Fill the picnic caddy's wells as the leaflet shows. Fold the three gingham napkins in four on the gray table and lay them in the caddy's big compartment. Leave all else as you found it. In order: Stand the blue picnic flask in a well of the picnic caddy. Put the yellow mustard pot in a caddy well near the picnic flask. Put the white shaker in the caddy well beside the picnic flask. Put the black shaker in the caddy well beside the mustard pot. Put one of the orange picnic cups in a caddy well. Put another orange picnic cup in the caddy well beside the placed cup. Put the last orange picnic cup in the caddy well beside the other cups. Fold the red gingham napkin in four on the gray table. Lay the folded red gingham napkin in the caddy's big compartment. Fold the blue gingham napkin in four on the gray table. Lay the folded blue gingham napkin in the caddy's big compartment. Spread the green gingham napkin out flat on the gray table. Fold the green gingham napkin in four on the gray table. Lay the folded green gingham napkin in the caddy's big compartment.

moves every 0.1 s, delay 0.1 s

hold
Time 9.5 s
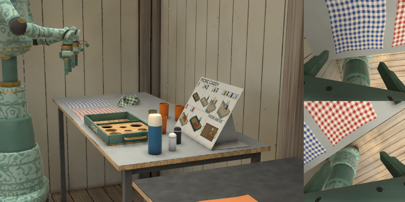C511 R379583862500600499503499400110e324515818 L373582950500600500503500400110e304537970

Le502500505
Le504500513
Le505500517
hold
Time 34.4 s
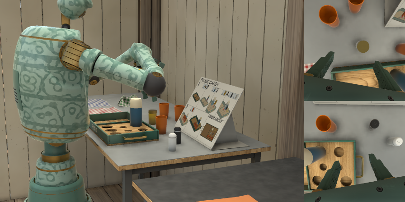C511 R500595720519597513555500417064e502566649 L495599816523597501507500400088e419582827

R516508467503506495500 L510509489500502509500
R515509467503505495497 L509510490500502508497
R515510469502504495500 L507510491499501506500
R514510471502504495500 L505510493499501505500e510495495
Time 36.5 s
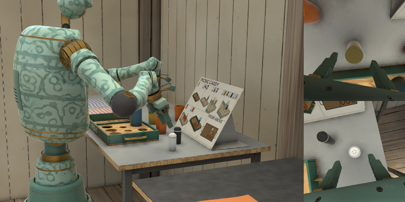C511 R517616687540590517539500408061e476577609 L502620809499600499504499400073e432581816

L499525500501500500495
L499520500
L499514500
L500506500
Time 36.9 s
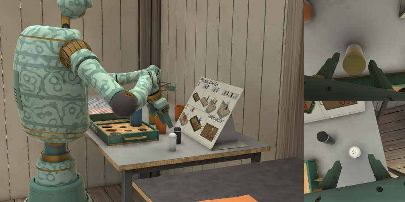C511 R517616687539590517539500408061e476577609 L502631809499600500504500400065e431585814

hold
hold
L499500500500500500460
L499500500500500500460
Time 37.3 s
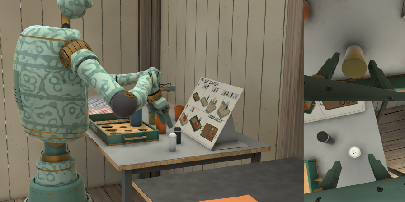C511 R517616687540590517539500408061e476577609 L502632809499600500504500400065e431586813

L500500500500500500460
L500499500500500500490
L500499500500500500490
L500499500500500500490
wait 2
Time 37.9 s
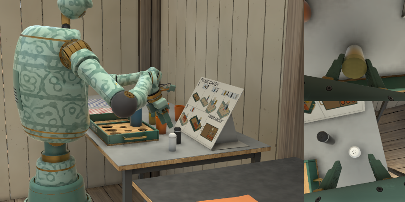C511 R517616687539590517539500408061e476577609 L502632809499600500504500400045e431586813

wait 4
L499499499
hold
hold
hold
L500493499
L500487499500501500500e501499500
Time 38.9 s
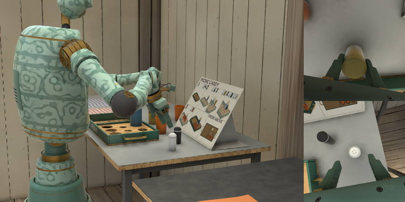C511 R517616687539590517539500408061e476577609 L502632808499600500504500400045e431586813

L500480497
L501475496500502500500
L502472495500502500500
L502473493499503500500
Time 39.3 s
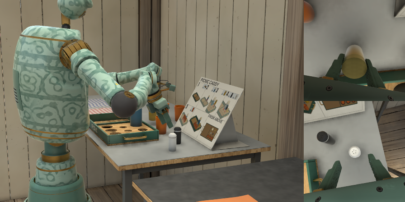C511 R517616687539590517539500408061e476578609 L503625807499600500502500400045e432584814

L503474486499505500500
L504475479500507500500
L505475469500511500500e514481499
L506476462500514500500
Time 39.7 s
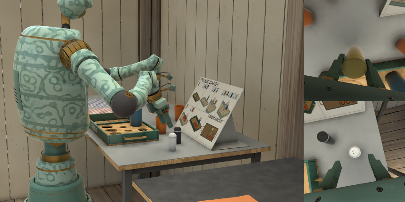C511 R517616687540590517539500408061e476578609 L504614802500600500495500400045e436579815

L506481459500514500500
L506487459500514500500e517486488
L505493461499513500500e515489487
L503497463499512500500e512496484
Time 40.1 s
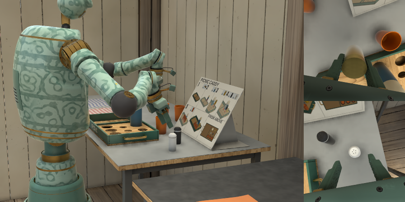C511 R517616686539590517539500408061e476577609 L507606785499600501475500403045e443571811

L502499464500512500500e511500481
L501499464500511500500e511501480
L500499465500511500500e509501480
L498499466500510500500e508501481
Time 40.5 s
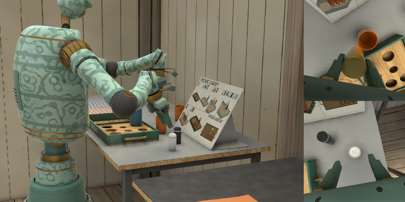C511 R517616687539590517539500408061e476578609 L508606769499600500458500409045e448570804

L495499469499509500500
L493499472499509500500
L489501474500509500500
L484502475500508500500
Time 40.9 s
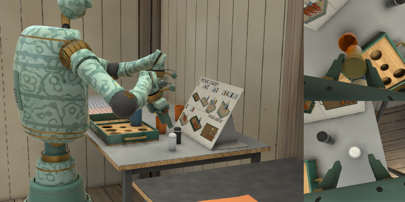C511 R517616687539590517539500408061e476578609 L507606756499600500446499416045e451571797

L480505475500507500500e500500500
L478507476499507500500
L479509481499506500500
L481510486500504500500
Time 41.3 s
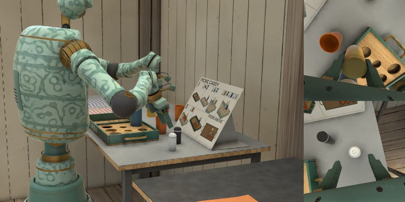C511 R517616687539590517539500408061e476578609 L499608745500600500436500423045e451572795

L485511491500503500500
L488512494
L491514497500501501500
L492514498
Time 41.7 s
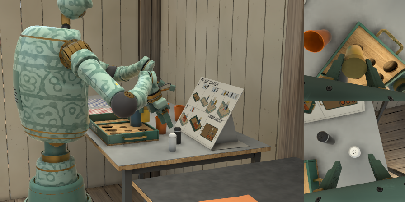C511 R517616687539590517539500408061e476578609 L493613740500600500433500426045e449576795

L494512499
L495508499
L497504500
L499501500
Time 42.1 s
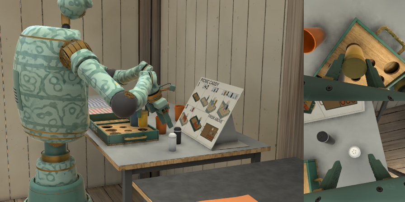C511 R517616687539590517539500408061e476578609 L490618740499600500432499426045e447579795

hold
hold
L500501501
L500504503e495507499
L499506503
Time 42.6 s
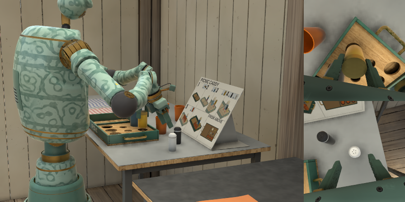C511 R517616686539590517539500408061e476578609 L490619740499600500432499426045e447580795

L499507501
L500507500
L500507499
L499505499
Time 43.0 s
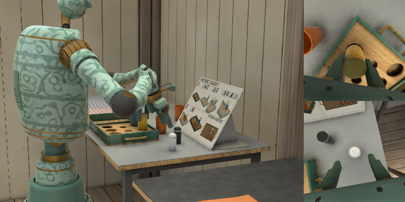C511 R517616687539590517539500408061e476577609 L490622740499600500432499426045e445583794

L499503500
hold
hold
hold
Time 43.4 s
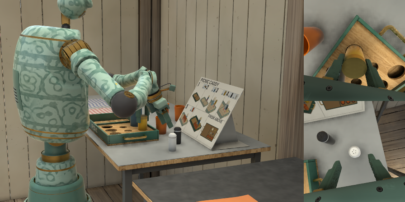C511 R517616687539590517539500408061e476577609 L490624740499600500432499426045e444584794

L500502500
L500506500
L499510500
L499512500
L499511500
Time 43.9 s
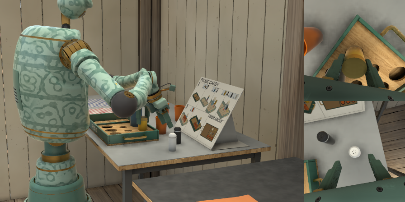C511 R517616687539590517539500408061e476577609 L490627740499600500432499426045e443586793

L500508500
hold
hold
L499501500
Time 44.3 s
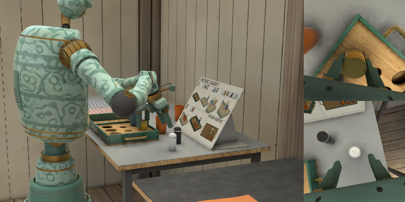C511 R517616687540590517539500408061e476577609 L490630740499600500432500426045e442588792

hold
hold
hold
L499501500500501500518
hold
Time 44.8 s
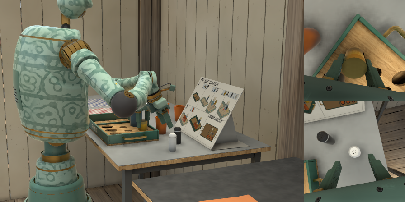C511 R517616686539590517539500408061e476577609 L490630740499600500432500426045e442588792

hold
hold
L500496500
L500489500
L500480500
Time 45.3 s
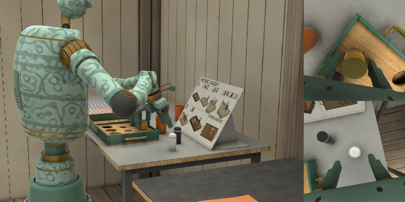C511 R517616687539590517539500408061e476577609 L490630740499600500432500427063e442588792

L500471500e511483506
L500465500e513479507
L500463500e514474507
L505464503500498500505e513472507
